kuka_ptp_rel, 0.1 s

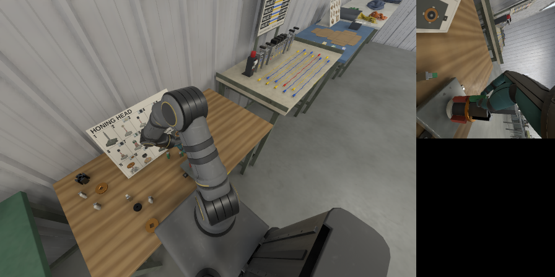R joints 22 33 25 117 -56 78 121, 344 -121 123, -45 -9 -89, 0 -99 10, 1, tips 12 30 105, 13 51 106, 6 37 58. Torso joints 578. Base. Camera -8 105 762, 42 -43 -80, -72 -70 0

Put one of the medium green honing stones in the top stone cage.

PTP_REL {A1 0.00, A2 -0.12, A3 0.04, A4 0.05, A5 0.07, A6 0.04, A7 -0.04}
GRIP(3.8)
SET_thumb({thumb_x -0.3, thumb_y -2.3, thumb_z 0.2})
SET_index({index_x -0.6, index_y 2.3, index_z 0.2})
